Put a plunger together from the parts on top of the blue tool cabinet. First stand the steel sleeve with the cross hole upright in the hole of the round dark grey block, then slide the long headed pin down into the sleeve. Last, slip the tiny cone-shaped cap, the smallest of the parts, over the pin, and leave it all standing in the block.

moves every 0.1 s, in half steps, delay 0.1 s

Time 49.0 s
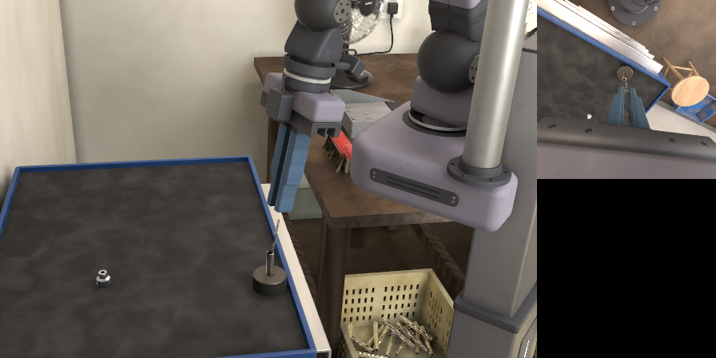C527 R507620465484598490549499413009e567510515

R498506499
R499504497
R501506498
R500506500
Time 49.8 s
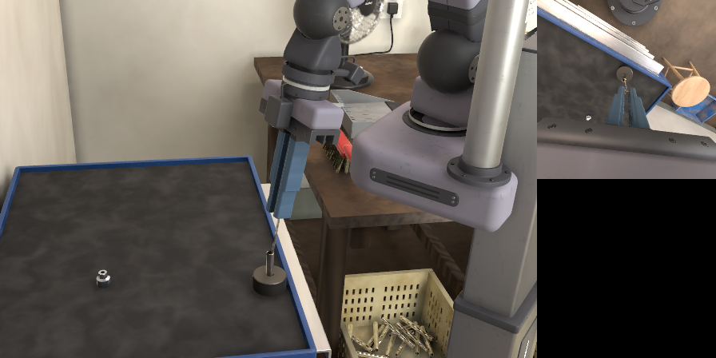C527 R506623465484598490549499413009e565511514

R500506500
R500506500
R500506500
R500500500
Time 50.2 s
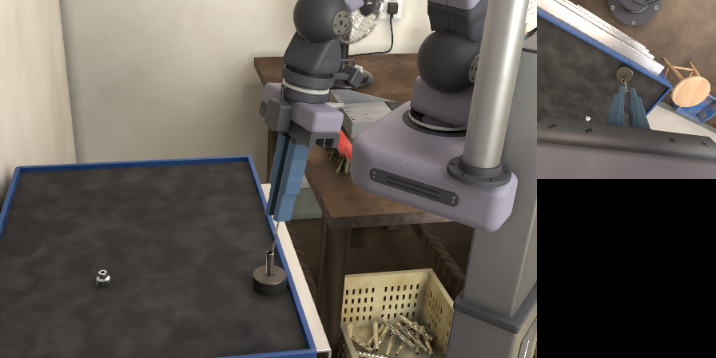C527 R506624465483598490549499413009e565511514

hold
hold
hold
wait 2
R498490499
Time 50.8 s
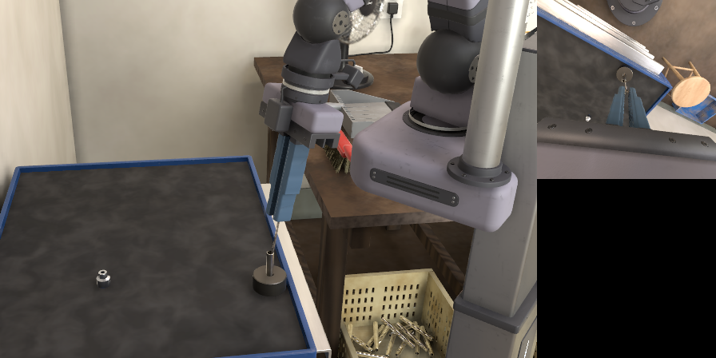C527 R506624465484598490549499413009e565511514

R493480496
R477468488501502498500
R460460480504502493500
R444466473508502488500
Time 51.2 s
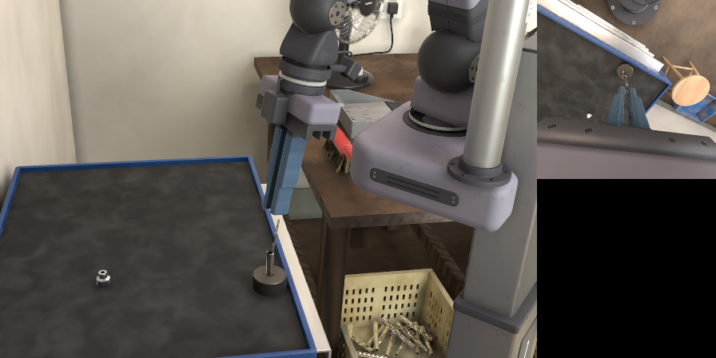C527 R504619463484598490549499413009e565511513

R436482470512504483500
R441518474517504474500
R453554478522500467500
R469582485521498463500
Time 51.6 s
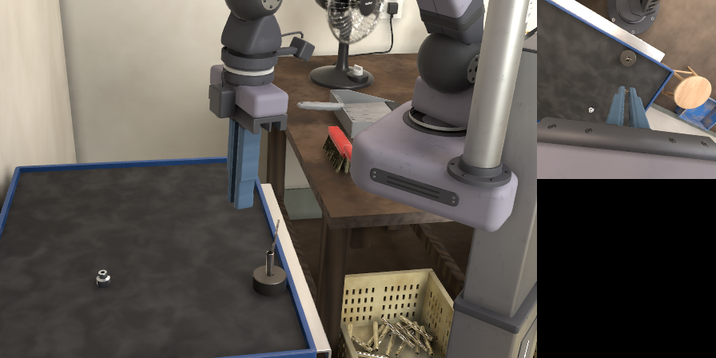C527 R493615458495600497547500412009e549518502

R484594492521498463500
R494598498518498466500
R499596502514498471500
R499582502510498478500
